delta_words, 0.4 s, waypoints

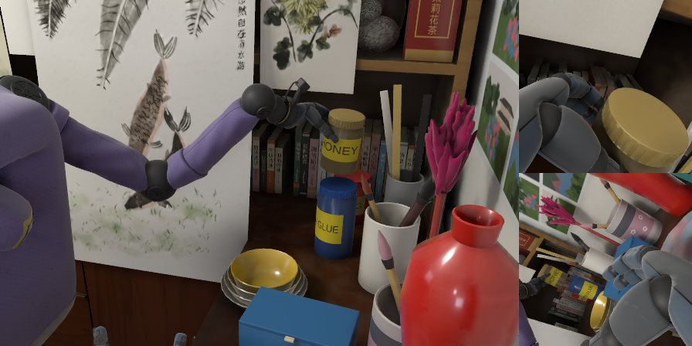R -152 454 482, -1 -17 98, 97 24 5, 83, tips 17 -11 104, 26 92 107, 7 92 107. L 166 345 1017, 82 57 -10, -13 1 -99, 67, tips 16 6 106, 26 -77 107, 7 -77 107. Camera 639, 0 40 91, 100 -1 0

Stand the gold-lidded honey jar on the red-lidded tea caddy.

R right 0 tipaway 0 L right 17 down 5 away 36 ccw 3 close 15t504472502i500521497m500511499
